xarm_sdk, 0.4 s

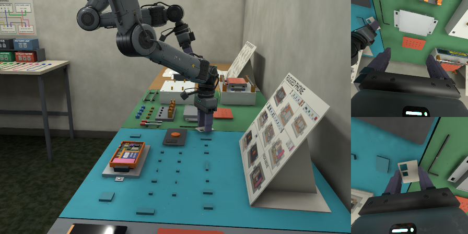R 340 44 25, 0 0 -100, -48 88 0, 45. L 276 248 257, 34 0 -94, 0 100 0, 94. Base. Camera 311 -1169 458, -7 95 -31, 100 8 1
right.set_servo_cartesian([339.7, 44.4, 25.4, 180.0, 0.1, -151.5])
right.set_gripper_position(407)
left.set_servo_cartesian([276.2, 248.0, 256.6, 180.0, 20.1, 179.8])
left.set_gripper_position(850)
base.move(0.0, 0.0, 0.0)

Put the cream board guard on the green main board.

right.set_servo_cartesian([333.0, 38.1, 55.8, 180.0, 0.0, -147.6])
right.set_gripper_position(340)
left.set_servo_cartesian([276.1, 248.2, 256.3, 180.0, 20.1, 179.8])
base.move(0.0, -0.1, 0.0)
